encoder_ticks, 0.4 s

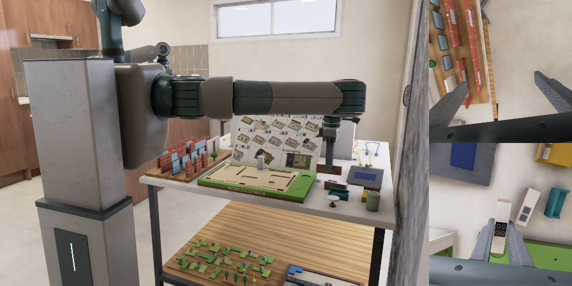R joints 88 72 -96 86 -90 81 -73, 569 -592 63, 0 0 -100, -100 5 0, 23. L joints 101 33 -84 78 -83 104 -134, 692 234 283, 0 0 -100, 0 100 0, 128. Torso joints 683. Base. Camera -719 -655 478, 89 39 -25, 39 -92 -2
3045,2867,953,3022,1019,2972,1212,23,3201,2427,1089,2936,1103,3226,524,128,683,0,0,2048

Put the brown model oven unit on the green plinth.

3050,2799,976,3157,1002,3005,1420,13,3201,2427,1089,2936,1103,3226,525,128,683,0,0,2048
